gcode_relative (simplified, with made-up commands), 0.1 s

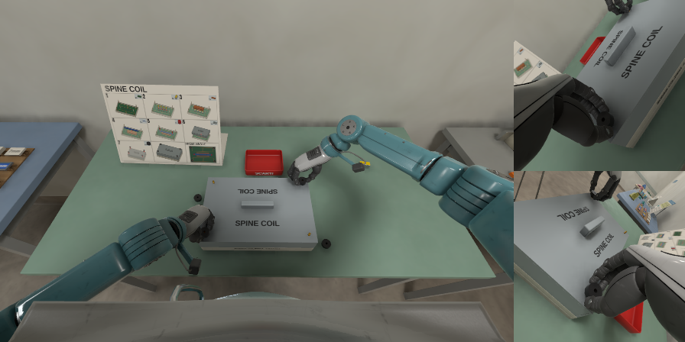R 483 -150 105, 0 -1 -100, -7 100 -1, 19, tips 15 29 124, 24 63 126, 6 63 125. L 308 148 105, -1 0 -100, -95 32 1, 19, tips 13 -29 124, 24 -63 125, 7 -63 125. Base. Head 0 53. Camera 101 1 667, 60 0 -80, 0 -100 0

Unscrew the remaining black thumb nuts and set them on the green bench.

T1 G91 G1 X0.0 Y0.0 Z0.0 A0.0 B0.0 C8.2 S4.1
T2 G91 G1 X-0.3 Y0.6 Z0.6 A0.0 B-0.1 C8.0 S4.5
